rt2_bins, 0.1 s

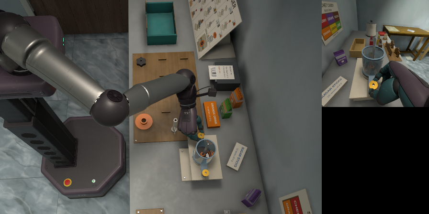R 627 -181 149, 45 -20 -87, -39 -92 1, 7, tips 15 31 124, 15 62 125, 7 44 66, -10 40 59, -21 40 54. Base. Camera 437 -541 1163, 4 43 -90, 100 -6 1

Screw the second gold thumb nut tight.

0 128 128 128 128 128 117 255 128 128 128 128 128 128 128 128 127 128 128 128 128 128 127 128 128 128
